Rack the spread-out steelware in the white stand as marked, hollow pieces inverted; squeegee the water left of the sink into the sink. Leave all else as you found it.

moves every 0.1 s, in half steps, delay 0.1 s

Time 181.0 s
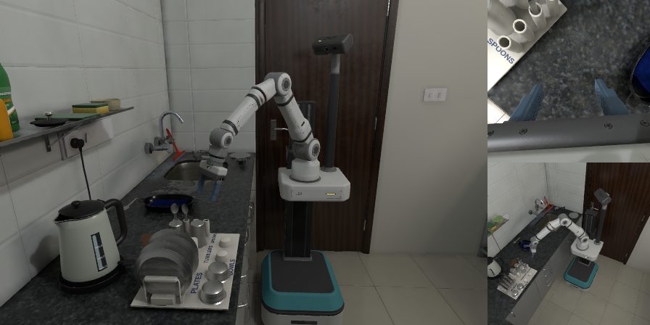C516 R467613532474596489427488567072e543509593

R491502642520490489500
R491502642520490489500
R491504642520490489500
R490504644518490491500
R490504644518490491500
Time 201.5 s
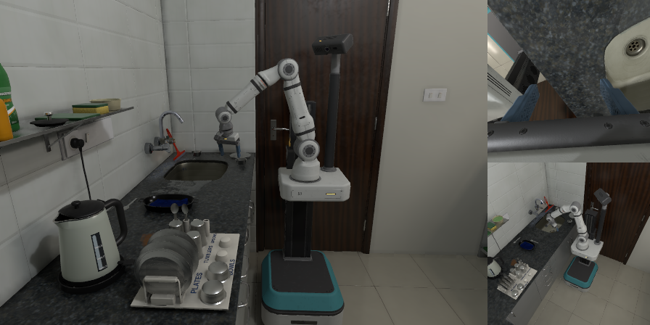C516 R489606646514594530409500541086e556497629

R514526634519500493500
R516530634519500493500
R516532634520498491500
R516534634522498490500
R513538631522500490500
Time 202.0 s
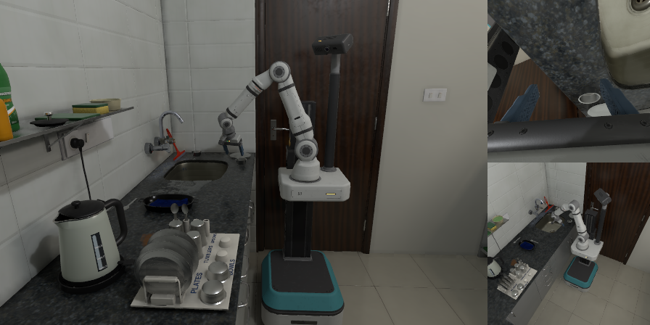C516 R493613681520587545409500541086e547500639

R515540628524500490500
R512540616524500490500
R510538599522498490500
R507530572517498494500
R505522544512500497500
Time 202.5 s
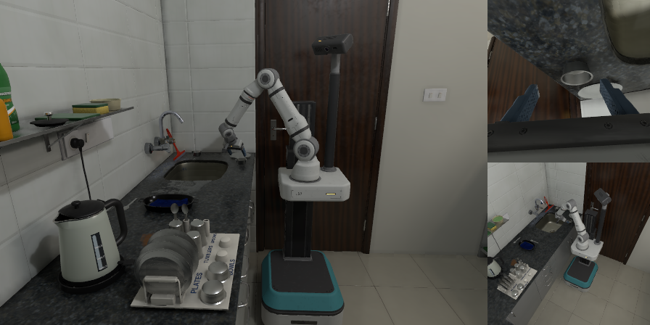C516 R497623711528574561409501541086e535509652

R502512524508500498500
hold
hold
hold
R501508514502500500500
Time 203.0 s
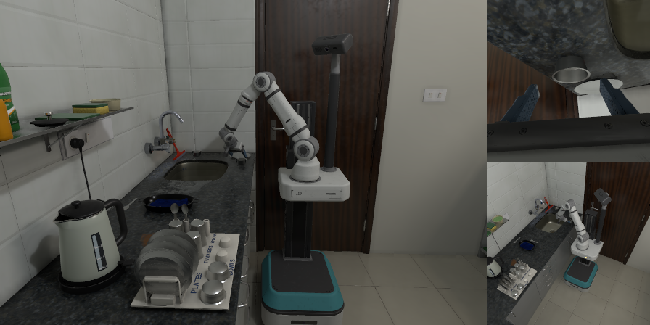C516 R497625716528571564409500541086e533511653

R505516528
R511530538501500498500
R517540543
R516542539
R514534532
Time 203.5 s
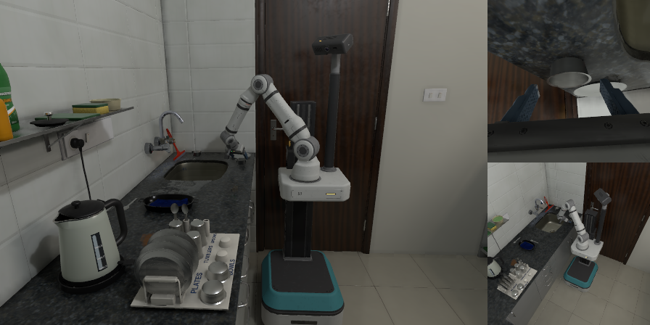C516 R500632724529570565409501541086e529516661

R509522520
R505514513
hold
hold
hold
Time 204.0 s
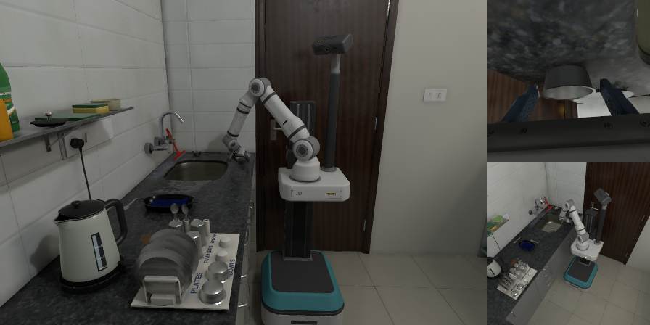C516 R502637729529570565409500541086e528518664

R500500500500500500477
hold
hold
hold
hold
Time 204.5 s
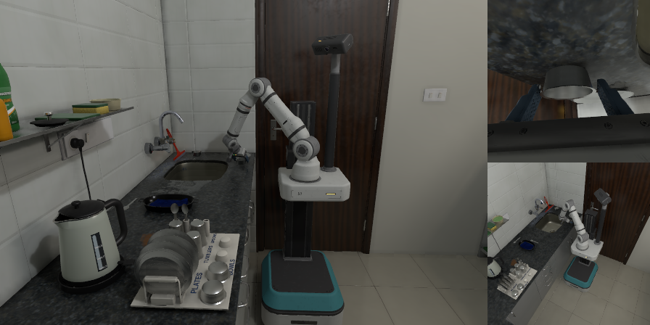C516 R502637729529570565409500541069e528518664

hold
hold
hold
R501490498
R501480494498498500500
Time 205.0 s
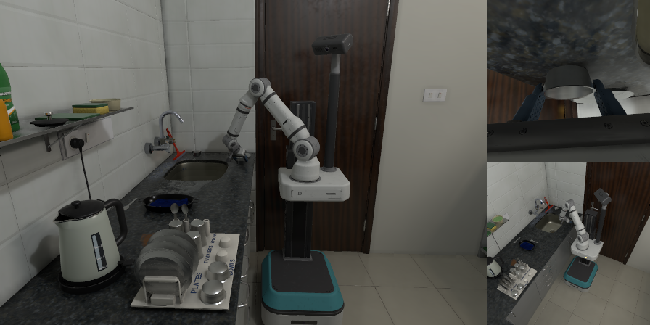C516 R502637729529570565409500541066e528518664

R495480472490496502500
R493488446481496505500
R489494412469494508500
R484496384459492510500
R482494368456490513500
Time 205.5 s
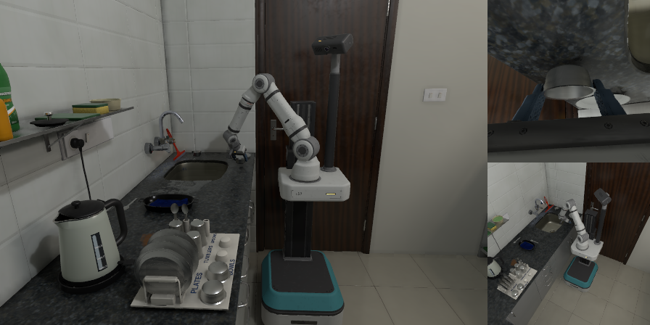C516 R500633714523582553407503536066e536510655

R481494363456490513500
R481492363455490511500
R480492361453490511500
R482492360451490512500
R482494360451488512500
